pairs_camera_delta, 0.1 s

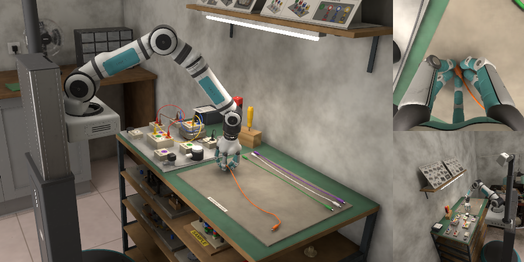R 131 150 1719, -7 84 54, 23 54 -81, 24, tips 0 -21 146, 18 -6 147, 11 15 147, -12 16 147, -18 -6 147. Base. Camera 817, 2 -92 -38

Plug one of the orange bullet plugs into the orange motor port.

position x=-1 y=+0 z=+4 rotation rx=-0.1 ry=+0.0 rz=+0.0 grip=-5 thumb thumb_x=+0 thumb_y=-1 thumb_z=+0 index index_x=-4 index_y=+2 index_z=+0 middle middle_x=-4 middle_y=-4 middle_z=+0 ring ring_x=+3 ring_y=-4 ring_z=+0 little little_x=+5 little_y=+2 little_z=+0 | base forward=+0 left=+0 turn_left=+0.0
